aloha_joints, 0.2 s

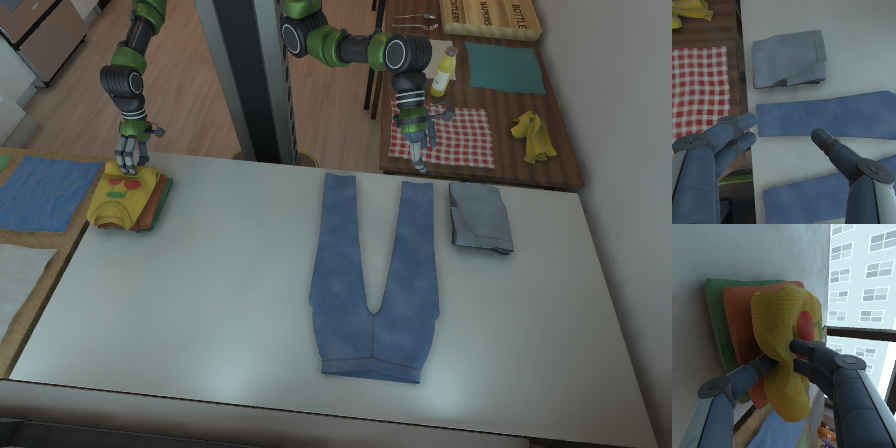R joints 1 -29 108 0 -61 -1, 413 -225 71, 85 -1 -53, 53 -1 85, 12, tips 0 -15 144, 12 14 146, -12 14 146. L joints 48 -3 117 21 -75 111, 390 570 227, 4 46 -89, 98 -19 -6, 60, tips 0 39 146, 12 -38 147, -12 -38 147. Torso joints 737. Base. Camera 944 384 838, -48 -2 -88, -10 99 3
[0.843, -0.045, 2.040, 0.360, -1.310, 1.945, 0.47, 0.000, 0.039, 0.146, 0.012, -0.038, 0.147, -0.012, -0.038, 0.147, 0.018, -0.506, 1.879, 0.005, -1.056, -0.010, 0.09, 0.000, -0.015, 0.144, 0.012, 0.014, 0.146, -0.012, 0.014, 0.146, 0.737, 0.000, 0.000, 0.000]

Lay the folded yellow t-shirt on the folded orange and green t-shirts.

[0.843, -0.045, 2.040, 0.359, -1.310, 1.945, 0.47, 0.000, 0.039, 0.146, 0.012, -0.038, 0.147, -0.012, -0.038, 0.147, 0.017, -0.500, 1.892, 0.004, -1.075, -0.009, 0.24, 0.000, -0.027, 0.146, 0.012, 0.024, 0.147, -0.012, 0.023, 0.146, 0.737, 0.000, 0.000, 0.000]
